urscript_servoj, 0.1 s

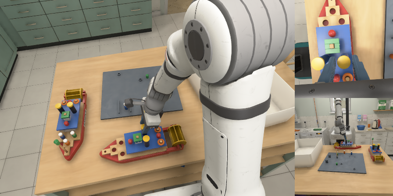R joints -11 18 135 37 29 -113, 412 132 139, -1 29 -96, 100 1 0, 33. Torso joints 568. Base. Camera 49 156 796, 60 -8 -79, -18 -98 -5
servoj([-0.1866, 0.3136, 2.3613, 0.6377, 0.5045, -1.9661])
rq_move(178)
set_torso([0.568])
set_base([0.000, 0.000, 0.0000])

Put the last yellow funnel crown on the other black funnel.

rq_move(171)
